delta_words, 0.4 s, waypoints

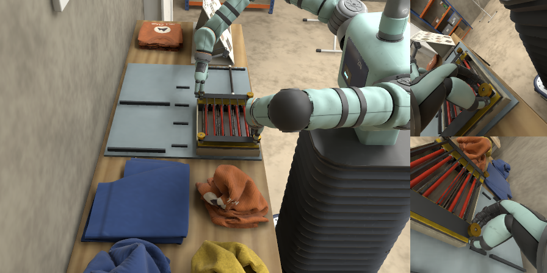R 24 847 1220, 0 100 0, -25 0 -97, 22, tips 7 21 104, 20 55 105, 5 54 105. L 201 847 982, 0 100 -1, -6 -1 -100, 21, tips 13 -24 104, 20 -60 106, 5 -56 104. Base. Camera 927, 3 66 75, 100 -5 0

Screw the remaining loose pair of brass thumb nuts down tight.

R down 1 open 12t505495501i500507500m500508500 L right 3 down 1 near 1 ccw 30 open 2t500501500i500503500m500500502 B500500500
